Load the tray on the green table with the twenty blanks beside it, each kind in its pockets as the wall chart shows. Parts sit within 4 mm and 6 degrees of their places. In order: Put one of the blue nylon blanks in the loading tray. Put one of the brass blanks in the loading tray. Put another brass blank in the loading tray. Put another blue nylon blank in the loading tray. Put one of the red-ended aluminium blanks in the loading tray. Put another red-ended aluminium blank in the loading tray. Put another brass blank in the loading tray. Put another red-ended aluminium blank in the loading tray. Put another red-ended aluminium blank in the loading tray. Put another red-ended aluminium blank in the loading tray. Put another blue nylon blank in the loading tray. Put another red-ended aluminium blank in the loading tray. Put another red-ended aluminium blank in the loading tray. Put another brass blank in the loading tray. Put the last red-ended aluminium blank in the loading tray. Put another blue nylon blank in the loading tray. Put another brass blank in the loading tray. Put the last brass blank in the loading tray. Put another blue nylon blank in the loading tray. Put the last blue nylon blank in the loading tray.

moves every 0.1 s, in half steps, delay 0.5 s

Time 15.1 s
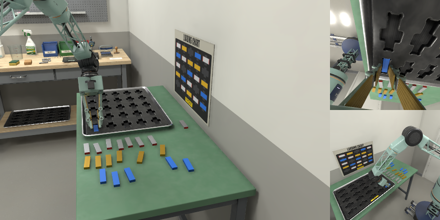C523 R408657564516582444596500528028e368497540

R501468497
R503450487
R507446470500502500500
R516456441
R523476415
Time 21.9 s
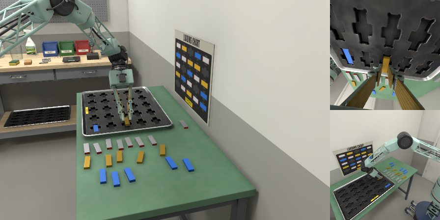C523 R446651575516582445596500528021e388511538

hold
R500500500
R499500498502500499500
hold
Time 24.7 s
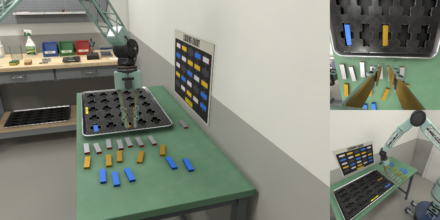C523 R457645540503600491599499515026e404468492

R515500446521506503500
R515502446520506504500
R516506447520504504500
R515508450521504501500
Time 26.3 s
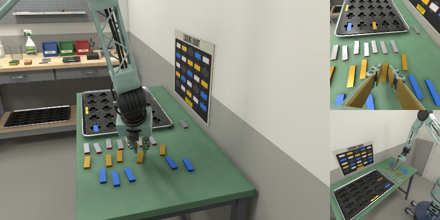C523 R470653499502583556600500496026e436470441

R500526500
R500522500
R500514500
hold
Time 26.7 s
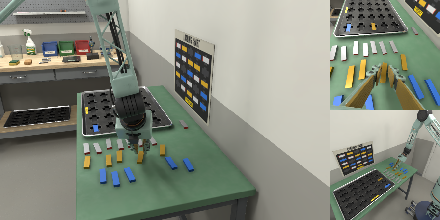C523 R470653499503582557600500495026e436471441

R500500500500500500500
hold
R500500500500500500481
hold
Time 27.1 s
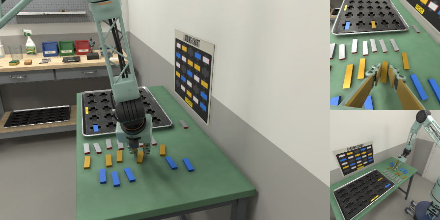C523 R470658499503582557600500495029e439474442

hold
hold
R500496500
R498484501
R498466505
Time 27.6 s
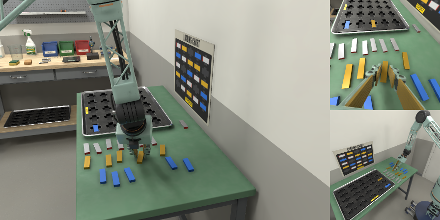C523 R470658499503582557600500495026e439474442

R493448521500498500500
R483442542
R471452572500496500500
R460470595500494500500
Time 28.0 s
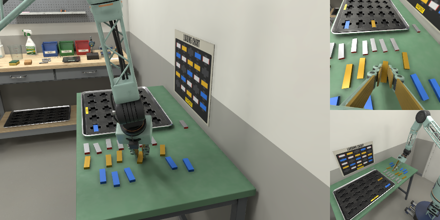C523 R470658499503582557600500495021e439474442

R458488610500494500500
R458496610503494501500
R458498610504494500500
R458500610504494500500
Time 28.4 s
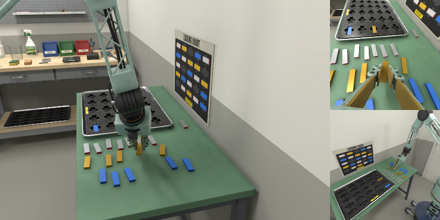C523 R467647505502582557600500496021e429465447

R456500609503494501500
R457498608502494499500
R457498608502494499500
R456498611
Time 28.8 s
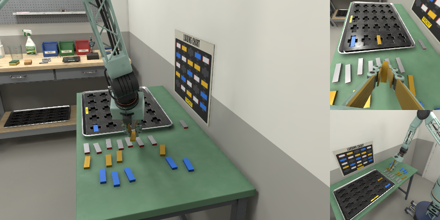C523 R458645527500583556600500500021e421464463

R458498610504496500500
R458498610504494500500
R458498610504494500500
R458500610502494499500
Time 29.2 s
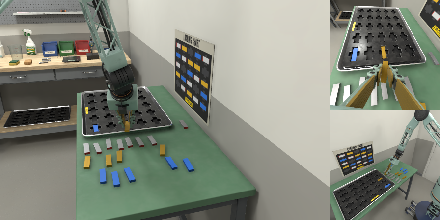C523 R450645547497583556600500504021e416466474

R457498608502494499500
R458498610
R458498610504496500500
R458498610504494500500
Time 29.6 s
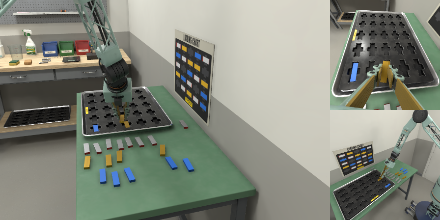C523 R440645573495583556600500509021e406469492

R460498609504494498500
R458498610504494498500
R459498612
R459496612504496500500
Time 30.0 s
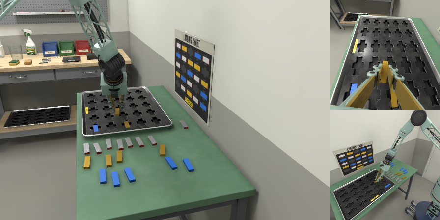C523 R430645595493583555599501512021e397474505

R458496610504494500500
R459500612504494500500
R459498612504496500500
R459498612504496500500
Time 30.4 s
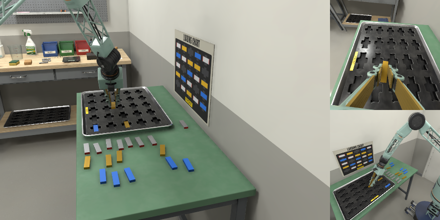C523 R421645618490583555599500517021e390480516

R459498612504496500500
R459498612506496499500
R459500612506496499500
R460502609506494499500
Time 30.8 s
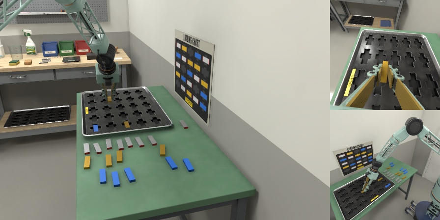C523 R412645641488583554598501521021e383488527

R467516592
R476528570506498499500
R487528542
R495522518
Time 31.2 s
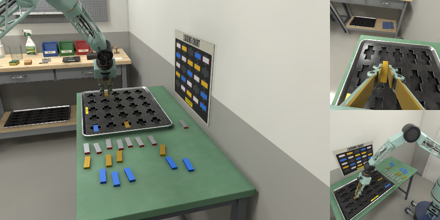C523 R402645663486583554597501525021e376500538

R501512502
hold
hold
hold
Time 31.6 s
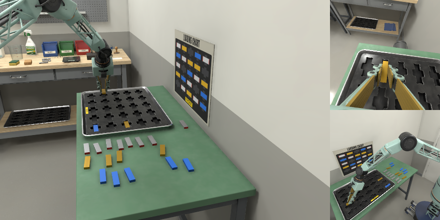C523 R396648679484583553596501527021e373510545

R502508499
R502516499
R501526502
R500528500
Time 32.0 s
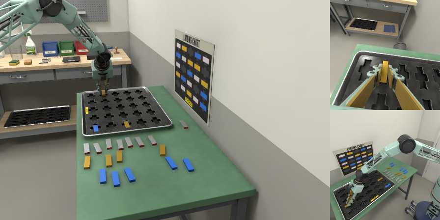C523 R395652682485582555596500527021e373513546

R500520500
hold
hold
hold
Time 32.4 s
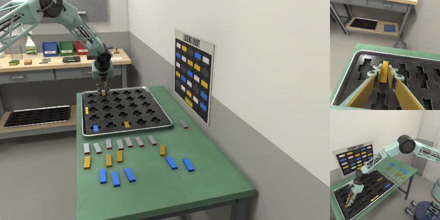C523 R395654682485582555596500527021e373515547

hold
hold
R500500500500500500510
R500500500500500500505
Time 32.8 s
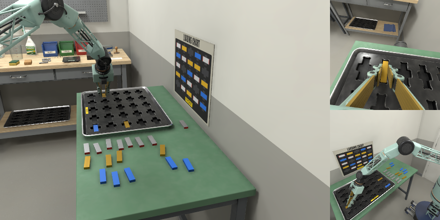C523 R395657682485582555596500527021e374516548

hold
hold
R502492499
R502476499
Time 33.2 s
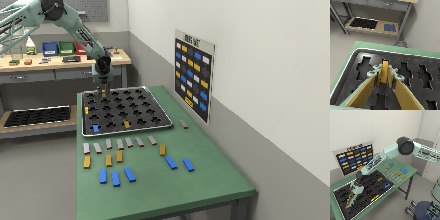C523 R395657682485582555596500527021e373516548

R505456491
R508442476
R515446450
R523466420498498501500
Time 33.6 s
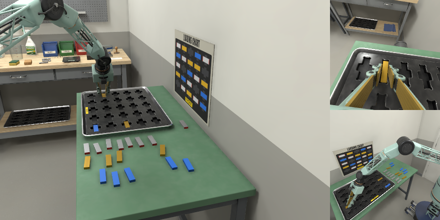C523 R395657682485582555596500527026e373516548

R530488398
R533498390
R533500390496496502500
R531502391
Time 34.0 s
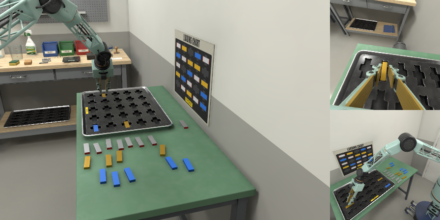C523 R397647676485582556596499527026e374506543

R532502388496496502500
R530502389496496502500
R530502389
R531502391
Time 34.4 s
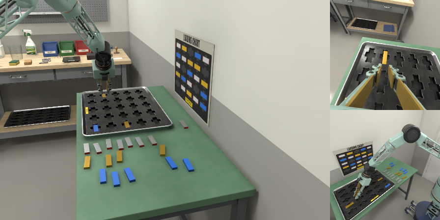C523 R403645658485581556596499527026e378496535

R532504388496496502500
R532502388
R531504391495496503500
R531502391495496503500
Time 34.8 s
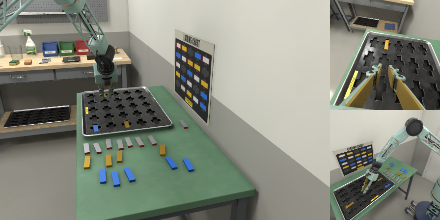C523 R411645633484581556596498529026e386484522

R533502390
R532502388496496502500
R533502390
R533504390
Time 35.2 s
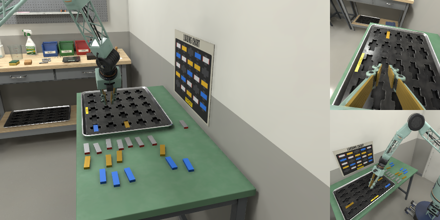C523 R418645610484581556595499530026e394477511

R531504391
R531502391496496502500
R533502390
R533502390
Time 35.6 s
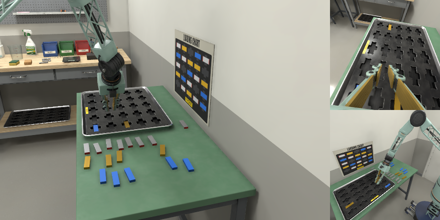C523 R424645590483581556595499531026e400473502

R533502390496496502500
R533504390
R533504390
R531502391
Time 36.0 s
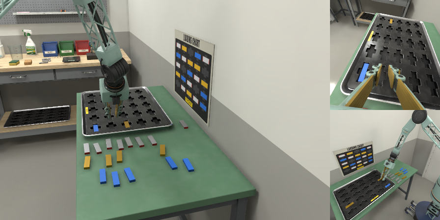C523 R431645567482581555595499532026e408469489

R533500390498496501500
R533502390
R533504390
R533502390496498502500
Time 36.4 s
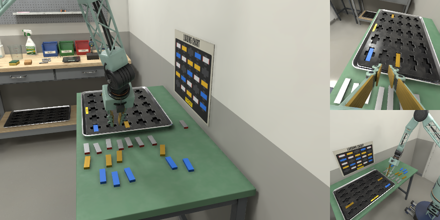C523 R439645542481581555594499534026e418466472

R533502390
R533502390496498502500
R533502390496496502500
R535502389
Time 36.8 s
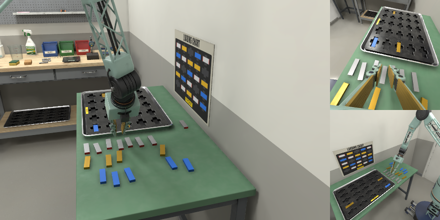C523 R445645522481581555594499535026e424465460

R533506390
R533510390
R529520405496498500500
R524534426
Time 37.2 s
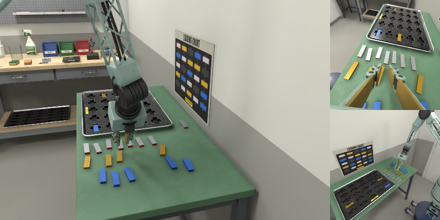C523 R452645499480581555594499535026e430465444

R515538454
R508534476498498501500
R502520490
R501510497
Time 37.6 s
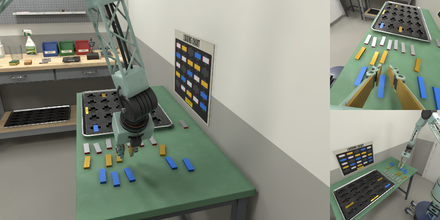C523 R459646477479581555593499536026e435466427

hold
R500500500497500499500
hold
R500506500500500500503
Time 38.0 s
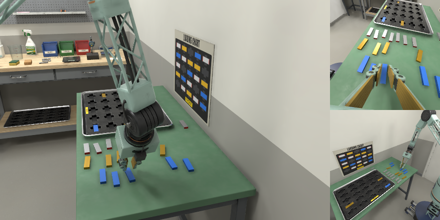C523 R462652469478581554593500538026e441472419

R502516499500500500500
R503524501
R501524502
R500518500
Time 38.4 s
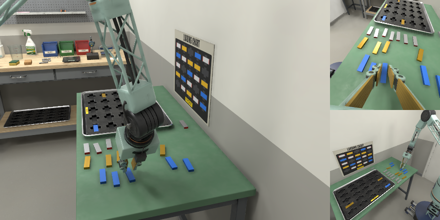C523 R462653468478582553593500538026e442472419

hold
hold
hold
R500500500500500500481
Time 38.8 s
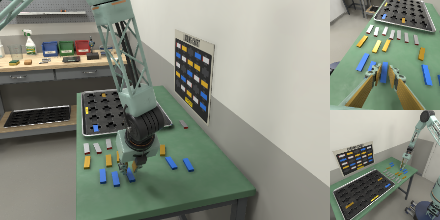C523 R462656469478582553592500538029e444475420

hold
hold
hold
hold
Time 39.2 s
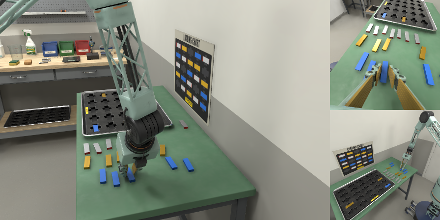C523 R462658468478582553593500538029e445476420

hold
R500492500
R500476500
R496458511
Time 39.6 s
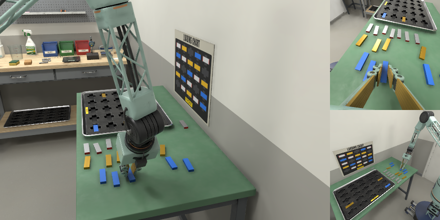C523 R462658468478582553593500538021e445476420

R491444531
R483446560
R474462587500502500500
R467482605
R465494611
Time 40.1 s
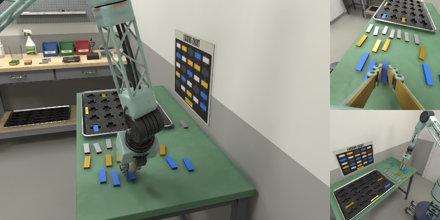C523 R462656468478582553593500538020e444475420

R467496610503502501500
R467498610
R467500610
R466502613504504500500
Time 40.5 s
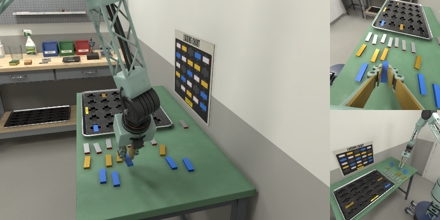C523 R459646480479582553593500537020e435466428

R466500613
R467500610
R467500610504502498500
R468500612
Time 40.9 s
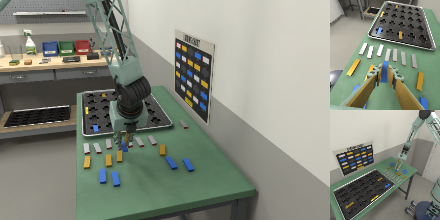C523 R451645502479583552593501536020e429465445

R466498613504504498500
R468498612
R467500610
R467500610503502501500
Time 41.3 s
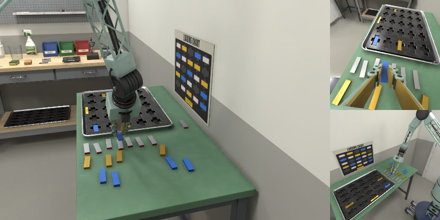C523 R443645528480583553594501535020e421466465

R468500612503504501500
R468500612
R466500613504504498500
R466498613
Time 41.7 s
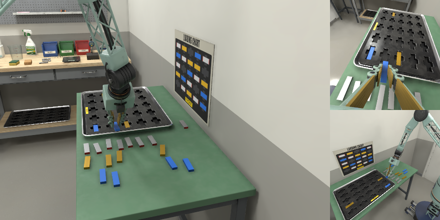C523 R436645552481583553594500534020e413467480

R468498612
R468498612504502500500
R468500612504504500500
R468500612
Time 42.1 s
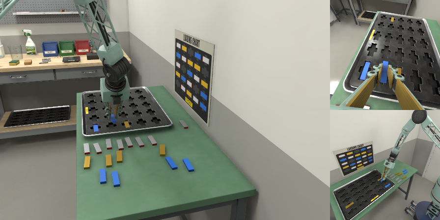C523 R428645575481583553595501533020e405471494

R468498612
R469500613504504498500
R469500613
R469498613
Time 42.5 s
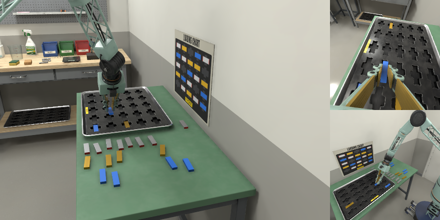C523 R421645598481583553595502531020e397475507

R467502614
R469502613506504499500
R472510601
R477522580
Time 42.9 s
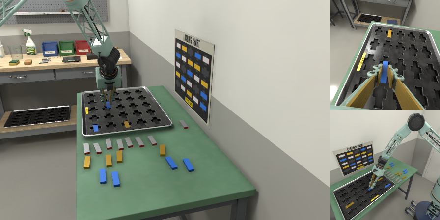C523 R413645621482583553595501530020e389481518

R486530554
R494528529504502500500
R501518511
hold
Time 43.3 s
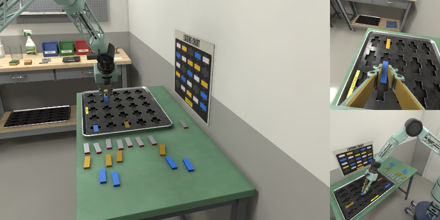C523 R407646641483583553596501529020e383488526

hold
hold
R502508499
R502518499500502500500
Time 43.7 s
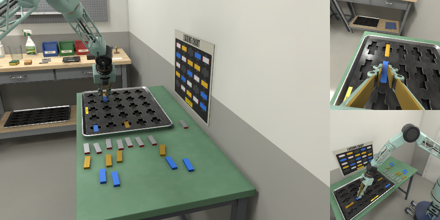C523 R403651653484582554596501528020e380496534

R500528500
R500530500
R500520500
R500508500
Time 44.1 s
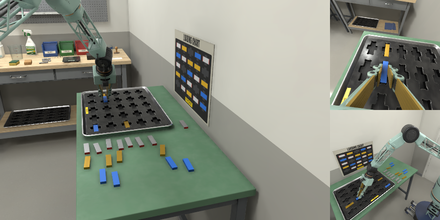C523 R403652653484582555596500528020e381497534

hold
hold
R500500500500500500510
R500500500500500500505
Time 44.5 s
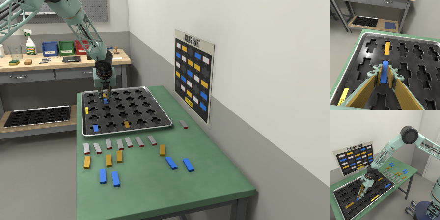C523 R403657653484582555596501527020e382500536

hold
hold
hold
hold
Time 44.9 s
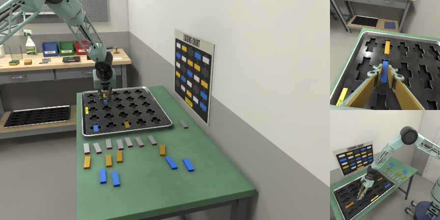C523 R403657653484582555596500527020e381500536

R501498502
R501484502
R501466497
R505448484
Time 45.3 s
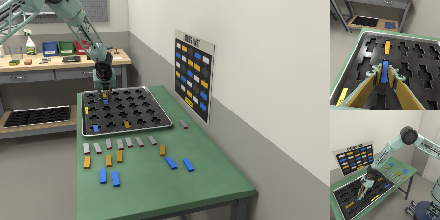C523 R403657653484582555596500527026e381500536

R510444466
R518458437
R526476413
R531492400
R533500395
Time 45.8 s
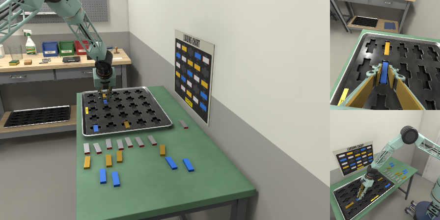C523 R403653653485582556596500527026e381495533

R530502394
R532504393
R532504393
R530504394
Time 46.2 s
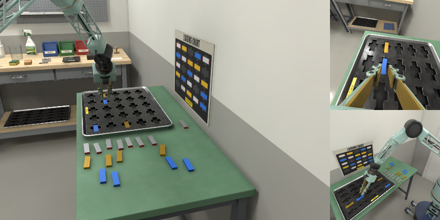C523 R408645639485581556597499526026e384485524

R530502394
R530504394
R532504393
R531502396
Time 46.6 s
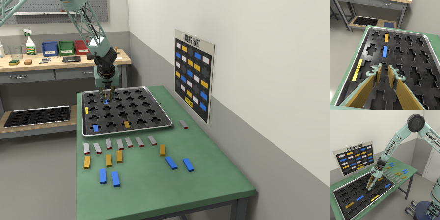C523 R415645617485581557597499526026e391478513

R530502394
R532504393
R530504394
R531502396
